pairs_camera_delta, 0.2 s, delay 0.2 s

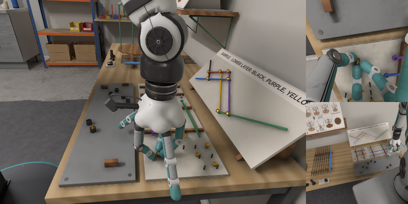R 9 113 413, -4 87 50, 84 -24 49, 12, tips 0 -14 146, 113 -37 129, 8 11 147, -8 11 147, -111 -36 131. Camera 320, 4 -87 -49

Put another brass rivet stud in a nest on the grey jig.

position x=+0 y=+2 z=+1 rotation rx=+0.0 ry=+0.0 rz=-0.1 grip=-8 thumb thumb_x=+0 thumb_y=+4 thumb_z=+0 index index_x=+0 index_y=+0 index_z=+0 middle middle_x=-2 middle_y=-2 middle_z=+0 ring ring_x=+3 ring_y=-4 ring_z=-1 little little_x=-2 little_y=-1 little_z=-2
